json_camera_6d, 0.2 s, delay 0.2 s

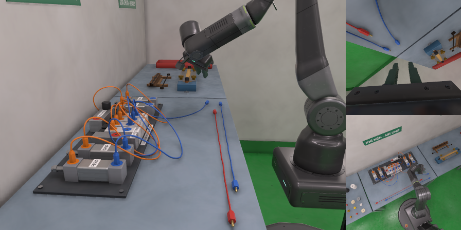R 121 -174 1159, 26 47 85, -74 -46 48, 24. Base. Camera 1194, -1 -94 -34
{"arm": {"position": [0.121, -0.174, 1.159], "rotation": [-0.617, 0.753, -0.227, -0.743, -0.465, 0.481], "gripper": 0.024}, "base": [0.000, 0.000, 0.000]}

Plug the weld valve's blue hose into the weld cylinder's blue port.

{"arm": {"position": [0.132, -0.106, 1.198], "rotation": [-0.348, 0.891, -0.290, -0.897, -0.227, 0.380], "gripper": 0.024}, "base": [0.000, 0.000, 0.000]}
